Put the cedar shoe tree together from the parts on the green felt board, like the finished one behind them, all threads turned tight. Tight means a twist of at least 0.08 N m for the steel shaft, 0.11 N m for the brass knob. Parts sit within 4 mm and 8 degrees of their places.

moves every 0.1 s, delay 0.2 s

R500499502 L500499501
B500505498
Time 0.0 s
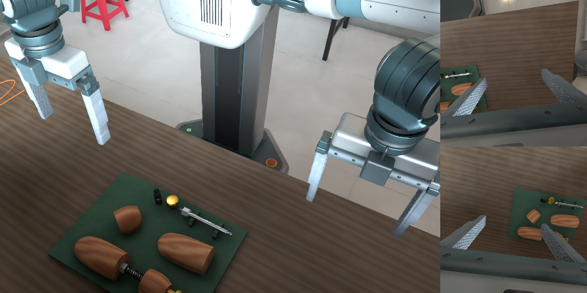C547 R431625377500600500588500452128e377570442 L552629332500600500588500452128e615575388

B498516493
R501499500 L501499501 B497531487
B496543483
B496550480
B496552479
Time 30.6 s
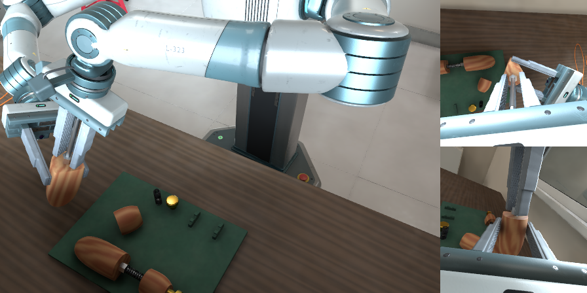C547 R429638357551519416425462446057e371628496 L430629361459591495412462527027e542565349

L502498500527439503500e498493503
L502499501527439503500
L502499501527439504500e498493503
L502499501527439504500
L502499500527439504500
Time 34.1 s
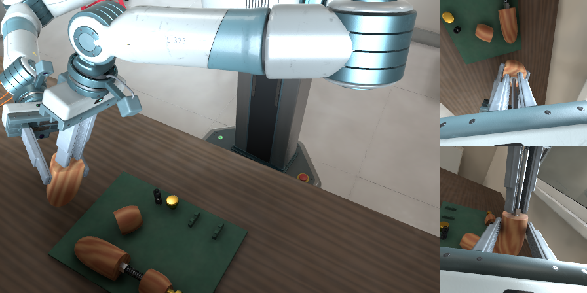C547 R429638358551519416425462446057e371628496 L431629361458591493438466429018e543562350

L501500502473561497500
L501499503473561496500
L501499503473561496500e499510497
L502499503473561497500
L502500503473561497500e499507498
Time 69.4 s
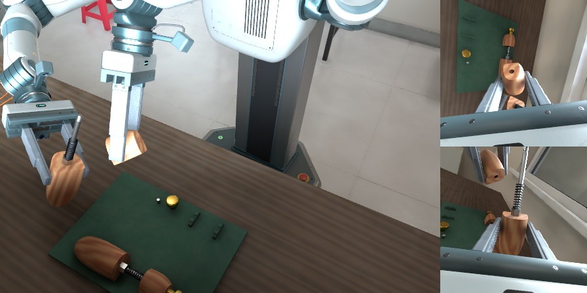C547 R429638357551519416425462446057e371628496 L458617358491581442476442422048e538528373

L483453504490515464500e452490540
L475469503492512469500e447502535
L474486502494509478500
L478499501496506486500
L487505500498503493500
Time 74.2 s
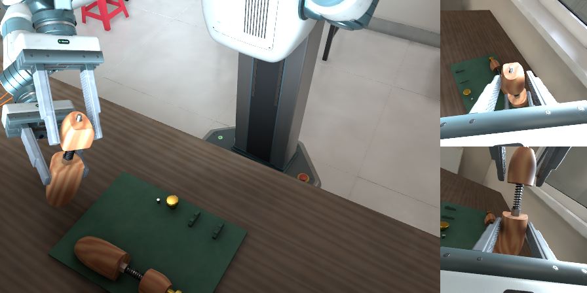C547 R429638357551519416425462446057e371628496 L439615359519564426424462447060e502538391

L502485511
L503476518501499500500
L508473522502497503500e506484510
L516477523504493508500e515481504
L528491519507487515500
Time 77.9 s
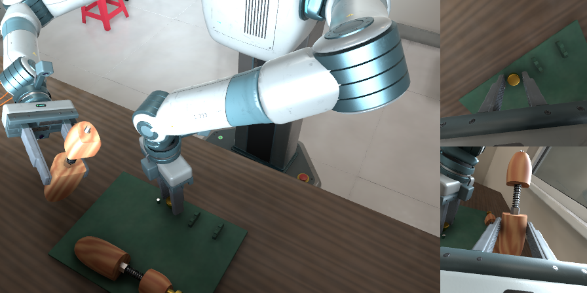C547 R429638357551519416425462446057e371628496 L473679370501600500557500418028e542568349

L501496500
L501492500e501495501
L500482500500499501500e502489503
L500471500500498501500
L499458500500492502500
L497446499500484504500
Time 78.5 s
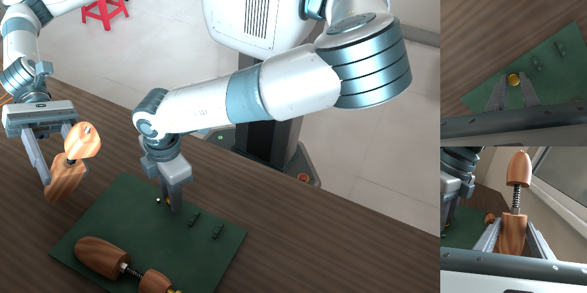C547 R429638357551519416425462446057e371628496 L472675370500600500557500418027e544564350

L495438499500475506500e521466509
L493432498501467508500e524461512
L491430497503461510500e526460515
L489428496504458511500e527461516
L489428496505457512500e526464517
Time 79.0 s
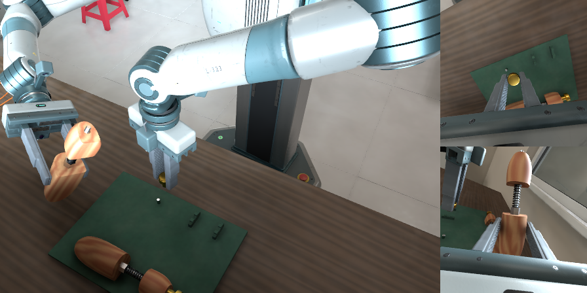C547 R429638357551519416425462446057e371628496 L470650369492600499581506441027e554548354

L490427496506457512500e525466519
L490428497508458512500e523468520
L488428496510458512500e520470521
L483432495511458512500
L476438494512459512500
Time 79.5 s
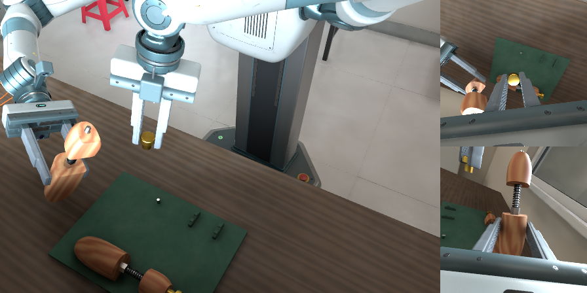C547 R429638357551519416425462446057e371628496 L465618367475597498597525504027e565532363

L468451493512462512500
L463466492511468511500
L465483493509475509500e478493508
L472497495506484506500
L481505497503491503500
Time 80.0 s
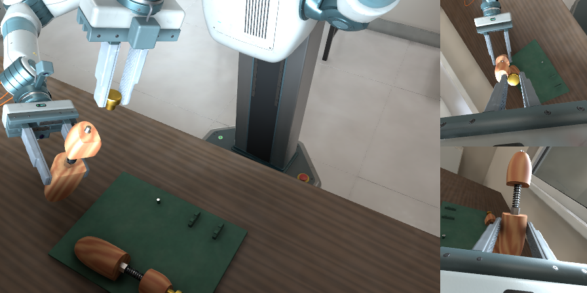C547 R429638357551519416425462446057e371628496 L452596364461592496573534560027e562524370

L490508499
L496506499500499501500
hold
hold
hold
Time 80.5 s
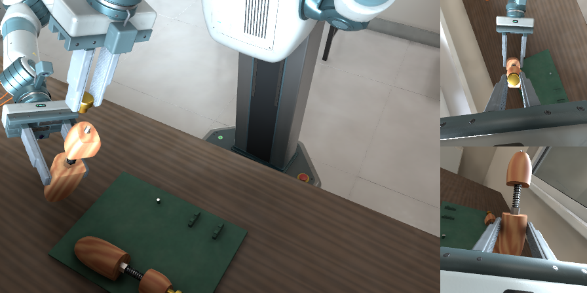C547 R429638357551519416425462446057e371628496 L445598363458591495564533569027e558524370

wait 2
L502499500500500501500
L502500499501500501500
L503500499501501502500
L503501499502501502500
L503501498502501502500
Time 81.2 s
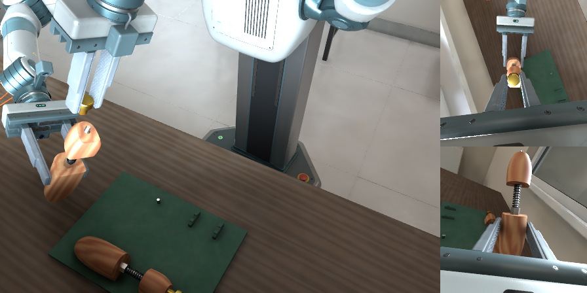C547 R429638357551519416425462446057e371628496 L445598363457590496564534569027e559525369

L503501498502501502500
L503500498
L503500499501501502500
L504500499501501502500
L504501498502501502500
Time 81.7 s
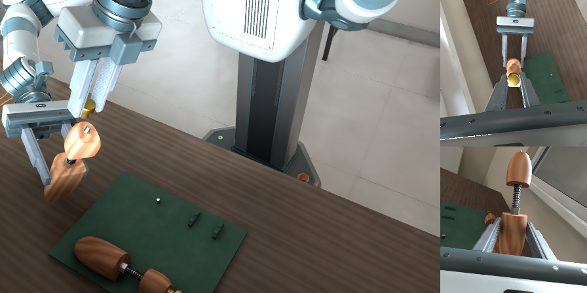C547 R429638357551519416425462446057e371628496 L446599361455589499564534569027e561528367

L504501498
L503501498502501502500
L503501498
L503501498501501502500
L503500498501501502500
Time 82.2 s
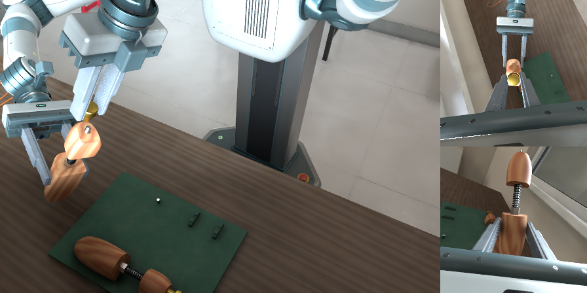C547 R429638357551519416425462446057e371628496 L447600360452588502564533569027e564530364

L503500499502501502500
L503500499
L503500498501500502500
L503500498501500502500
L503500498502501502500
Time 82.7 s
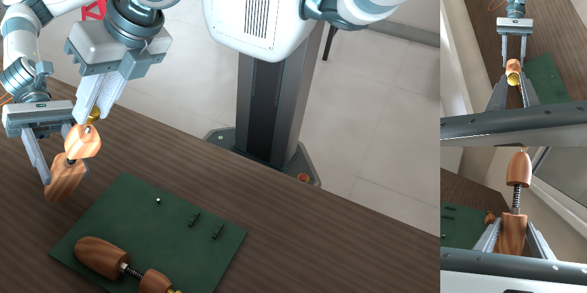C547 R429638357551519416425462446057e371628496 L448601359450587504564533569027e566533362

L503501498
L503501498502501502500
L503501499
L503501499501501502500
L501502500
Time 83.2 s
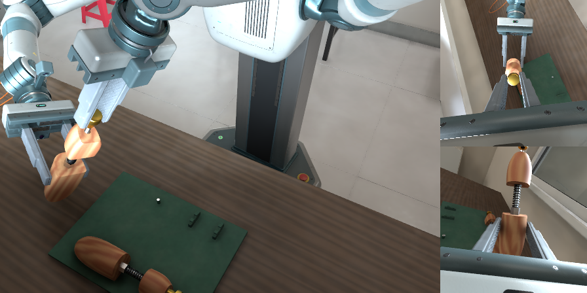C547 R429638357551519416425462446057e371628496 L448602358448585507564533569027e569536360

L499503500
L498504501
L497505501
L497505502
L498504501
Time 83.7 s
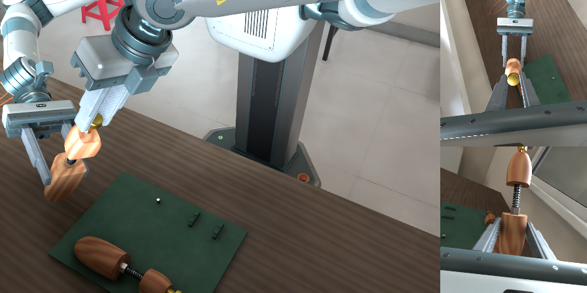C547 R429638357551519416425462446057e371628496 L448603358447584508564534569027e568537359

hold
R502498501 L502498501
L502498501
hold
hold
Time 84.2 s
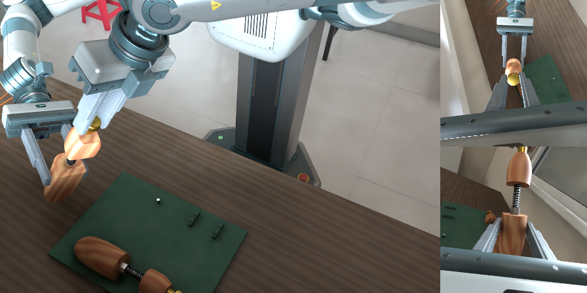C547 R429638357551519416425462446057e371628496 L447604358447584508564534569027e568537359

hold
hold
L501499501488520502500
L501499501475540504500
L501499501466554505500e500524485
L501499500464557506500
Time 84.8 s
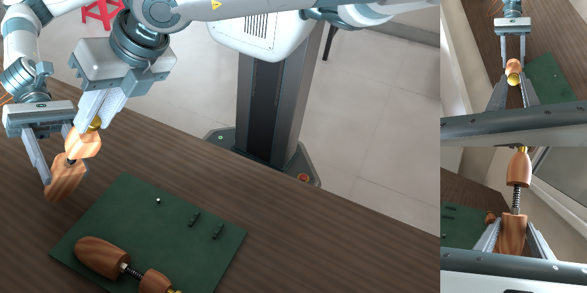C547 R429638357551519416425462446057e371628496 L447604358447585508576543550027e568540357

L501498501464558506500e499522488
L501498501464558506500
L501498501464558506500
L501498501464559506500e497522489
L501498501464559507500
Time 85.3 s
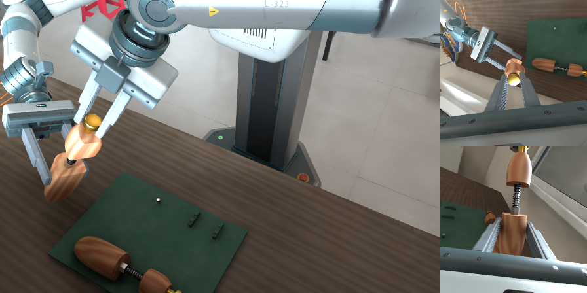C547 R429638357551519416425462446057e371627496 L447604358448585508571549450027e568550352

L501498501464559507500e497520491
L501498501464559506500
L501498501464559506500e496517493
L501498501464559506500
L501498502464559506500
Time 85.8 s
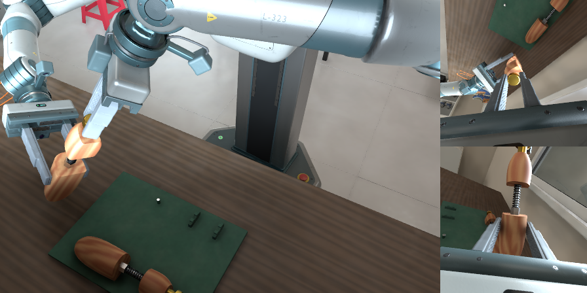C547 R429638357551519416425462446057e371627496 L447604358447585508494505400027e567557348

L501499502463559506500e495515495
L501499502463558506500
L501498501463558506500
L501498501463558506500e495513496
L501498501463559506500
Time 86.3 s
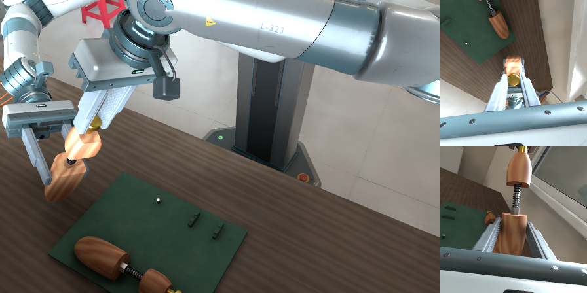C547 R429638357551519416425462446057e371628496 L447604358447584508423456454027e566564346

L501498501463559506500
L501498501463558506500e495514496
L501498501463558506500
L501498501463559506500e496511497
L501498501464558506500
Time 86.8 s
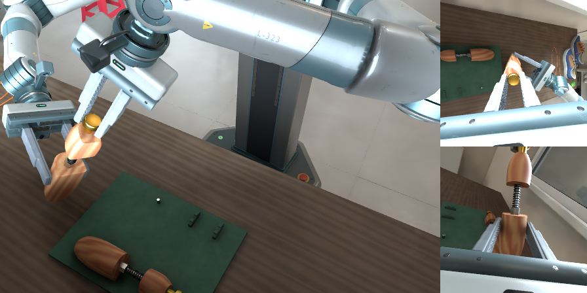C547 R429638357551519416425462446057e371628496 L447604358447585508431452555027e565569344

L501498501468553506500
L501498501473544505500e497509498
L501498501483528503500
L501498501494510501510
L501498501510484499500
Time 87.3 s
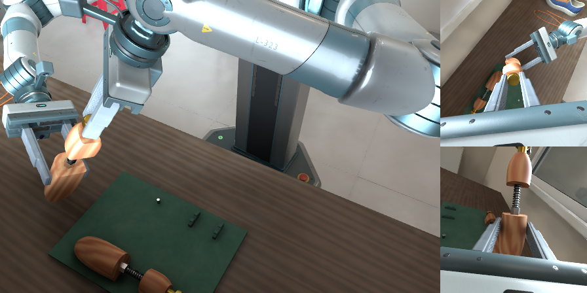C547 R429638357551519416425462446057e371628496 L447604358447584508494487599027e564573344

L501499501524462497500
L502500501532448496500e502492502
L502500501535443496500
L502499501536442495500
L501499501536442495500e501490503
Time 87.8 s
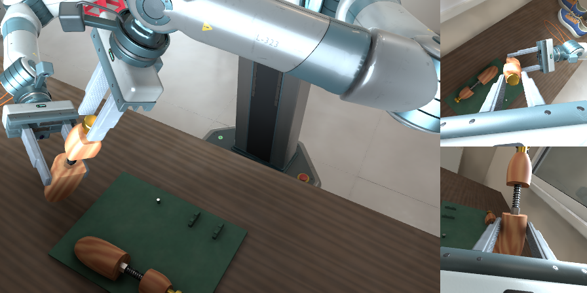C547 R429638357551519416425462446057e371628496 L447604358447584507446460574037e565570344

L501499500536442495500
L501499501535442495500e501487504
L501499501535442496500
L501499501536442496500e500487504
L501499501536442496500
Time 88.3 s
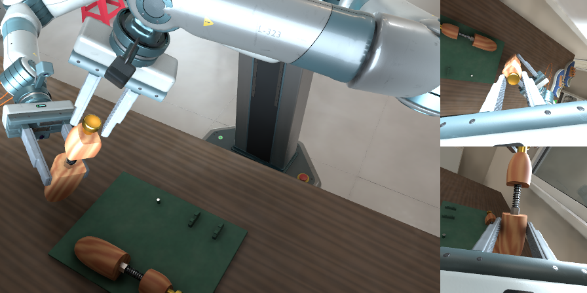C547 R429638357551519416425462446057e371628496 L447604358447585506416449479037e566565346

L501499500536442495500
L501499501536442495500e498488504
L501499501536442495500
L502499501536442495500
L502499501536442495500e500486506
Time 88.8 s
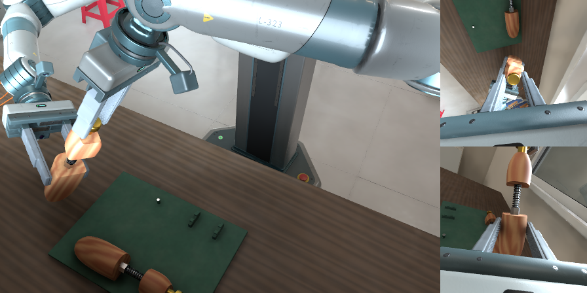C547 R429638357551519416425462446057e371628496 L447604358448585507471490405037e567559348

L501499501536442496500
L501499501536442495500
R501498501 L501499501536442495500e499485507
L501498501536442495500
L501498501535442495500
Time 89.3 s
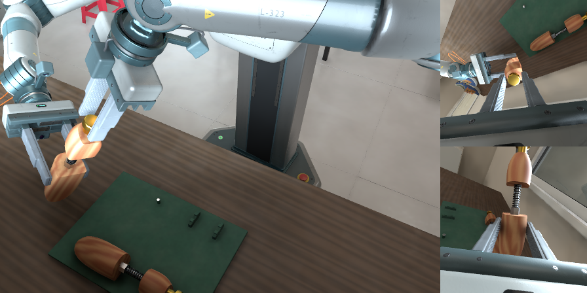C547 R429638357551519416425462446057e371628496 L447605358449585508555540427037e567553350

L501499502535442495500e499484508
L501499501535442495500
L501499501535443496500e499482510
L501499501532448496500
L502499501527456497500
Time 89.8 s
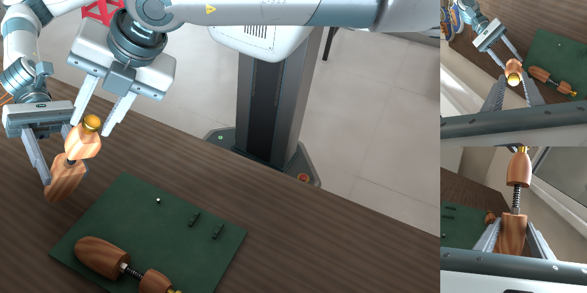C547 R429638357551519416425462446057e371628496 L447604358448585508584549522037e568544355

L501499501518471498500
hold
hold
hold
hold
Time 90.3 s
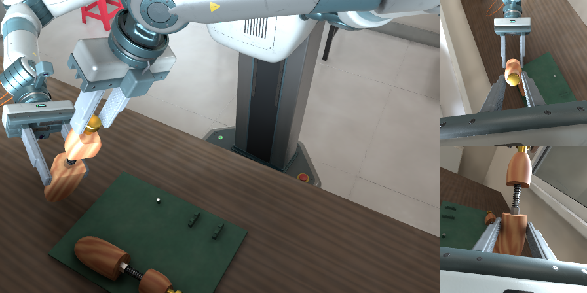C547 R429638357551519416425462446057e371628496 L447604358448585508567535565037e568540357

L502499501488520502463e498507495
L502499501475539504500
L501499500467553505500
L501499500465557505500e498524487
L501499500464558505500
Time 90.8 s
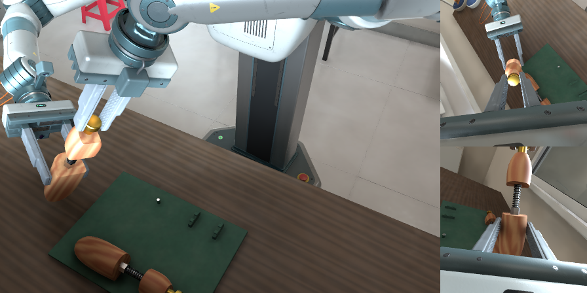C547 R429638357551519416425462446057e371628496 L447604358448585508583549527027e568544355

L501499501464558506500e498521490
L501499501464558506500
L501499501465558506500
L500499501465558506500e497520491
L500499501465558506500
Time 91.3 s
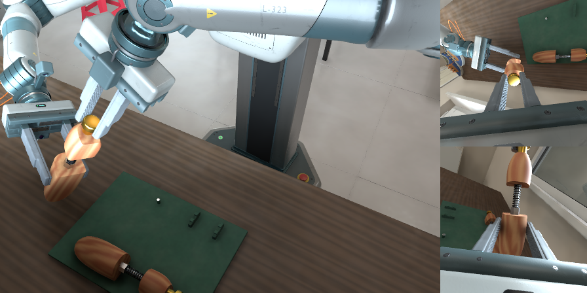C547 R429638357550519416425462446057e371628496 L447605358448585508558542430027e568553350

L501499501465558506500
L501499502465558506500e497518493
L501499501466558506500
L501499502465559506500
L501499502465559505500e495517494
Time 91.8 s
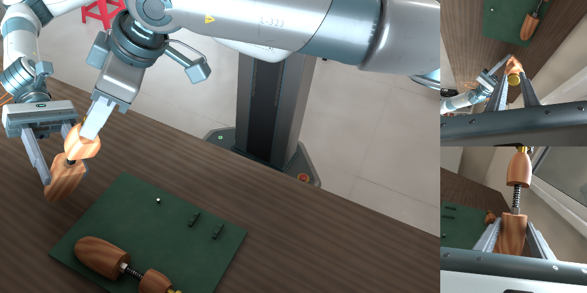C547 R429638357551519416425463446057e371628496 L447605357447585507475493403027e567560347

L501500502465559505500
L501500502465558505500e494513496
L501500502465558505500
L501500501465558505500
L501500501465558504500e493512497
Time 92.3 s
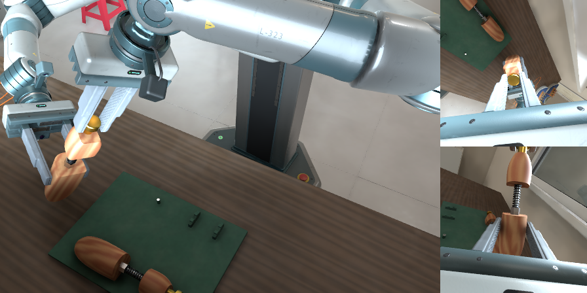C547 R429638357551519416425462446057e371628496 L447605358447584508417450473027e566566345

L501500501464558505500
L501500501464558505500
L501500502464558505500e494510498
L501500501465557505500
L501500501468552504500
